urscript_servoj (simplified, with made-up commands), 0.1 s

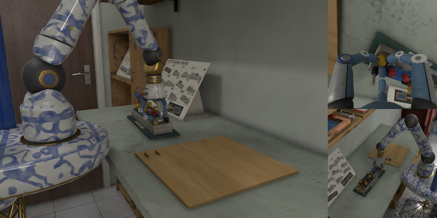R joints -9 24 9 121 -8 33 -61, 440 109 63, 4 0 -100, 10 99 0, 24, tips 0 -21 132, 17 10 132, -18 10 132. Torso joints 587. Base. Camera 39 -784 351, 42 87 -24, 90 -44 -1
servoj([-0.1559, 0.4273, 0.1531, 2.1130, -0.1431, 0.5723, -1.0562])
rq_move(211)
set_thumb([0.000, -0.021, 0.132])
set_index([0.017, 0.010, 0.132])
set_middle([-0.018, 0.010, 0.132])
set_torso([0.587])
set_base([0.000, 0.000, 0.0000])

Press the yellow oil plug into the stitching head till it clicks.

servoj([-0.1503, 0.4037, 0.1589, 2.1140, -0.1369, 0.5943, -1.0620])
